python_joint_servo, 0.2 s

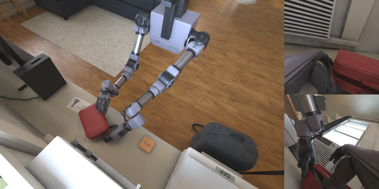R joints 28 -4 64 -69 35 56, 714 -83 90, 85 39 -36, 20 38 90, 52, tips 15 13 124, 24 80 125, 5 80 125, -14 81 122, -35 81 109. L joints 62 -13 31 29 -41 17, 793 -6 27, 12 -73 -67, -99 -11 -6, 59, tips 15 -10 125, 24 -85 125, 5 -83 126, -11 -40 66, -27 -37 59. Torso joints 101. Base. Camera 938 307 898, -48 -27 -84, -53 85 3
right.servo_j([0.487, -0.073, 1.112, -1.207, 0.603, 0.977])
right.gripper.move(0.052)
right.move_thumb(0.015, 0.013, 0.124)
right.move_index(0.024, 0.080, 0.125)
right.move_middle(0.005, 0.080, 0.125)
right.move_ring(-0.014, 0.081, 0.122)
right.move_little(-0.035, 0.081, 0.109)
left.servo_j([1.075, -0.223, 0.540, 0.503, -0.718, 0.302])
left.gripper.move(0.059)
left.move_thumb(0.015, -0.010, 0.125)
left.move_index(0.024, -0.085, 0.125)
left.move_middle(0.005, -0.083, 0.126)
left.move_ring(-0.011, -0.040, 0.066)
left.move_little(-0.027, -0.037, 0.059)
torso.move(0.101)
base.move(0.000, 0.000, 0.000)

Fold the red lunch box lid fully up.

right.servo_j([0.512, -0.060, 1.143, -1.273, 0.589, 1.072])
right.move_thumb(0.015, 0.013, 0.125)
right.move_index(0.023, 0.081, 0.126)
right.move_middle(0.005, 0.081, 0.125)
left.servo_j([1.076, -0.223, 0.537, 0.504, -0.717, 0.301])
left.gripper.move(0.058)
left.move_thumb(0.015, -0.011, 0.125)
left.move_index(0.024, -0.083, 0.126)
left.move_middle(0.005, -0.084, 0.126)
left.move_ring(-0.011, -0.040, 0.067)
left.move_little(-0.027, -0.038, 0.060)
